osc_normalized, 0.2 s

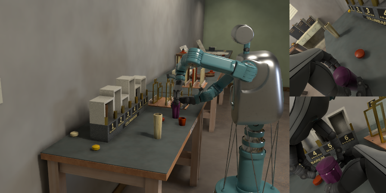R 492 174 63, 39 84 -37, 91 -42 0, 56, tips 15 11 124, 21 82 125, 4 82 125. L 494 182 100, 0 0 -100, 15 -99 0, 57, tips 15 -11 125, 21 -83 125, 4 -83 125. Base. Camera 94 2041 612, 30 -92 -25, -95 -32 1

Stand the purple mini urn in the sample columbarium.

[0.004, 0.018, -0.002, 0.000, 0.000, 0.000, -0.02, 0.002, 0.033, 0.001, 0.000, -0.034, 0.000, 0.000, -0.026, 0.000, 0.007, 0.019, 0.008, 0.001, -0.001, -0.008, -0.04, 0.000, -0.032, 0.000, 0.001, 0.036, 0.000, 0.000, 0.030, 0.000, 0.000, 0.000, 0.000]
